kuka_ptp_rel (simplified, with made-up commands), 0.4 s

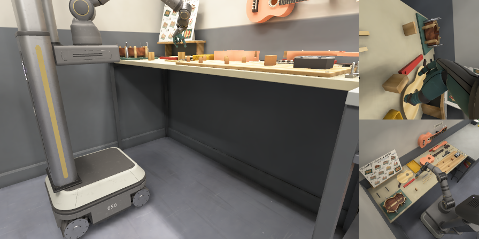R joints 23 49 4 73 48 65 -154, 590 -59 887, 48 8 -88, -16 99 0, 36, tips 13 6 105, 13 73 105, 5 36 62. Torso joints 527. Base. Camera -268 -1127 877, 59 74 -32, 78 -62 -1

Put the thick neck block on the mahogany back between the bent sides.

PTP_REL {A1 0.27, A2 0.79, A3 0.35, A4 1.04, A5 0.89, A6 -2.18, A7 -1.31}
GRIP(36.8)
